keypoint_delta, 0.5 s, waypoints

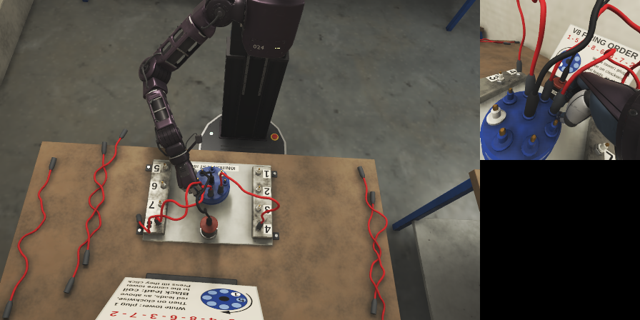R -37 1116 440, 41 90 -12, 15 -20 -97, 11, tips 0 26 101, 17 51 107, 3 49 106, -8 34 55, -18 33 50. Base. Camera 2069, 7 90 44, 100 -8 0

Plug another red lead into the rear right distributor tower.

R501501500501499494498504516t499505500i499492498m501491497r500500500l501500500 B500500500
